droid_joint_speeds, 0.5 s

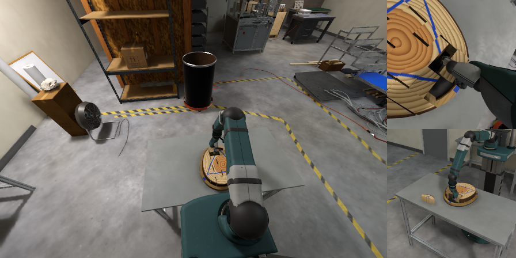R joints 8 71 79 30 -97, 580 -113 61, -1 -60 -80, 1 80 -60, 0, tips 73 79 80, 22 52 76, 5 52 79. Torso joints 847. Base. Camera 18 163 976, 65 -8 -76, -12 -99 0

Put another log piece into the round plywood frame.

[0.00, 0.08, -0.06, -0.01, 0.00, 1.00, 0.000, 0.000, 0.000, 0.000, 0.000, 0.000, 0.000, 0.000, 0.000, 0.000, 0.000, 0.000, 0.000]
